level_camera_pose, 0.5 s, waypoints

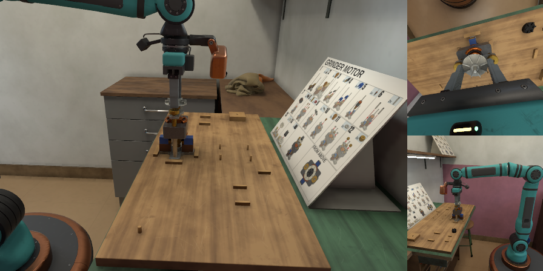R -68 188 705, -1 100 0, 2 0 100, 54. Camera 357, 1 38 93, 100 -2 0
R483547426499600500502500600054

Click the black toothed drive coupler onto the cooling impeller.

R483543426499600500502500600064
